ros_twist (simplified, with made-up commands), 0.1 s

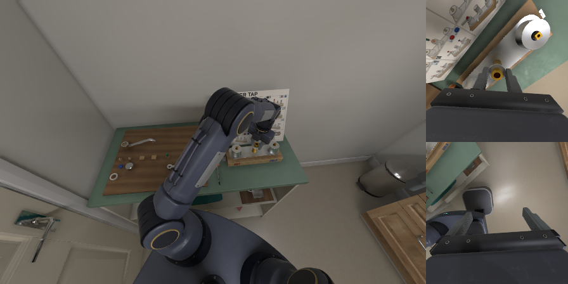R 331 -351 1286, 0 0 -100, 0 -100 0, 110. L 557 31 970, 1 0 -100, -32 -95 0, 36. Base. Head 25 52. Camera 41 31 1584, 56 27 -78, 43 -90 0

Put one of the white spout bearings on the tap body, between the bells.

right_twist: {linear: {x: 0.000, y: 0.000, z: 0.000}, angular: {x: 0.00, y: 0.00, z: 0.00}}
right_gripper: {position: 0.110}
left_twist: {linear: {x: -0.004, y: 0.007, z: -0.074}, angular: {x: 0.00, y: 0.00, z: 0.00}}
left_gripper: {position: 0.000}
cmd_vel: {linear: {x: 0.000, y: 0.000}, angular: {z: 0.00}}
head: {pan: 0.00, tilt: 0.00}
